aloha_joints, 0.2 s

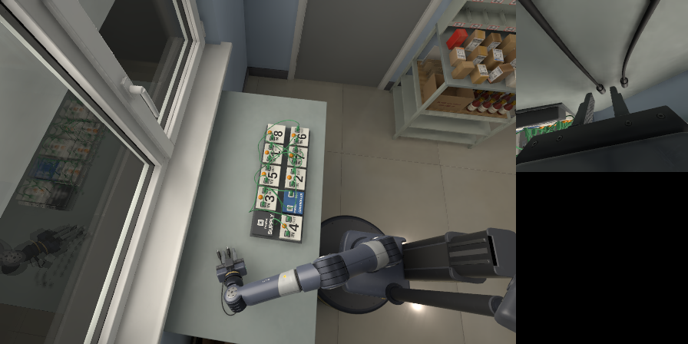R joints -24 58 44 -50 82 -81, 696 94 803, 32 -69 -65, 91 41 0, 32. Torso joints 277. Base. Camera 554 168 1935, 6 -37 -93, -99 -14 -1
[-0.414, 1.019, 0.765, -0.881, 1.423, -1.411, 0.29, 0.277, 0.000, 0.000, 0.000]

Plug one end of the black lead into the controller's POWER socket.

[-0.411, 1.026, 0.773, -0.883, 1.411, -1.401, 0.29, 0.277, 0.000, 0.000, 0.000]
